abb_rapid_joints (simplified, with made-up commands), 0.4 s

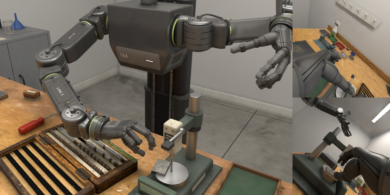R joints 72 -1 -96 65 -1 34 73, 446 264 102, -15 74 -65, -13 64 76, 26, tips 13 20 105, 20 59 106, 5 59 105, -8 34 55, -18 33 50. L joints 85 127 -63 124 111 -47 82, 363 456 341, 62 -66 -42, -61 -75 27, 81, tips 13 10 103, 18 -89 104, 3 -89 105, -11 -90 102, -24 -88 86. Torso joints 732. Camera 928 602 525, -74 -52 -43, -57 82 0
T_ROB_R: MoveAbsJ [72.4,-0.6,-96.2,64.5,-1.4,34.5,72.5], v10, fine, tool0;
T_ROB_R: g_MoveTo 26.1;
T_ROB_R: Set_thumb [12.7,20.0,104.7];
T_ROB_R: Set_index [20.0,58.9,105.7];
T_ROB_R: Set_middle [5.5,58.5,105.2];
T_ROB_R: Set_ring [-8.0,34.2,55.1];
T_ROB_R: Set_little [-17.7,32.9,49.8];
T_ROB_L: MoveAbsJ [84.9,126.5,-63.0,124.0,110.8,-47.0,81.6], v10, fine, tool0;
T_ROB_L: g_MoveTo 80.6;
T_ROB_L: Set_thumb [12.6,10.3,103.3];
T_ROB_L: Set_index [17.8,-89.0,104.3];
T_ROB_L: Set_middle [3.3,-89.5,105.3];
T_ROB_L: Set_ring [-10.6,-90.1,102.1];
T_ROB_L: Set_little [-23.7,-87.9,85.8];
Set_torso [732.5];

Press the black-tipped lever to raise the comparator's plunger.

T_ROB_R: MoveAbsJ [70.4,3.2,-94.1,72.4,-2.1,21.0,69.3], v80, fine, tool0;
T_ROB_R: g_MoveTo 64.2;
T_ROB_R: Set_thumb [12.6,-2.0,104.7];
T_ROB_R: Set_index [20.1,80.8,105.8];
T_ROB_R: Set_middle [5.5,80.4,105.3];
T_ROB_R: Set_ring [-8.0,34.2,54.9];
T_ROB_R: Set_little [-17.5,32.9,49.1];
